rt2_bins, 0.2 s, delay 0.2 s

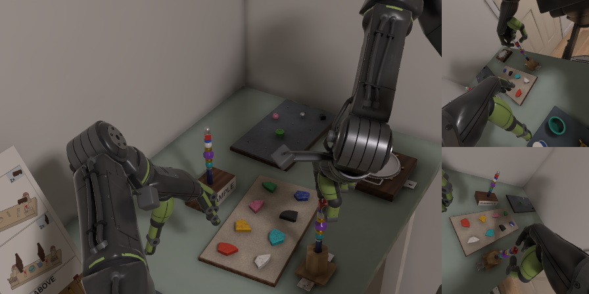R 318 -98 146, -1 1 -100, 57 -82 -1, 14, tips 18 26 107, 18 67 108, 7 44 70, -10 41 61, -21 39 55. L 495 55 137, -2 0 -100, 42 91 -1, 96, tips 15 12 123, 21 -106 124, 4 -106 125, -13 -107 122, -28 -104 102. Base. Camera 65 609 789, 44 -69 -57, -86 -52 -3

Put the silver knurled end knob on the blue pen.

0 129 126 139 128 128 128 220 128 128 128 128 128 128 128 128 128 128 128 129 128 128 129 128 128 128 128 128 128 0 128 128 128 128 128 128 128 128 128 128 128 128 128 128 128 128 128 128
